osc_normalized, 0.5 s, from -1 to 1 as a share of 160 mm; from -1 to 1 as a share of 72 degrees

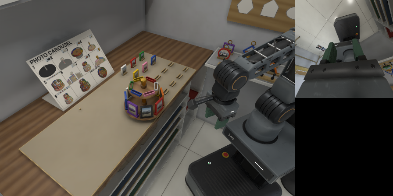R 392 -12 246, 0 0 -100, -6 -100 0, 45. Base. Camera 793 284 770, -31 -65 -69, -90 43 -1

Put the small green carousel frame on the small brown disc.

[0.000, 0.000, 0.000, 0.000, 0.000, 0.000, 0.03, -0.521, 0.080, -0.249]
